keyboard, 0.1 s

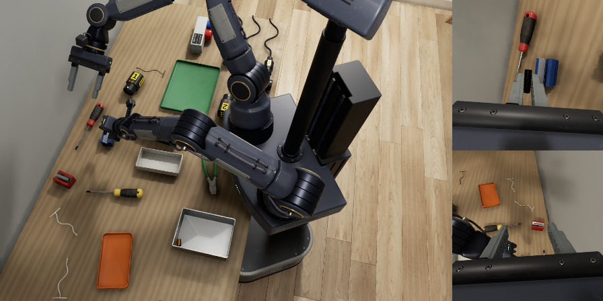R -399 935 710, -29 62 -73, -96 -17 24, 64. L -386 1181 729, -60 70 39, 75 66 -4, 11. Base. Camera 1290, 3 88 48, 100 -4 0

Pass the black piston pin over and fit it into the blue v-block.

L> a2 f6 w1 x11
